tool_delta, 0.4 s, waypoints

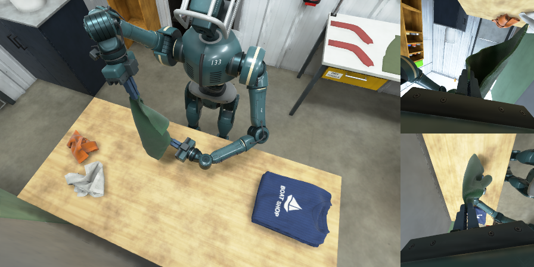R -228 507 415, 15 95 -26, 20 23 95, 4. L -175 867 425, -85 -4 53, -53 1 -85, 3. Base. Camera 1936, -2 88 47, 100 3 0

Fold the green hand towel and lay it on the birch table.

R516513509498503466496 L501488464498515500497
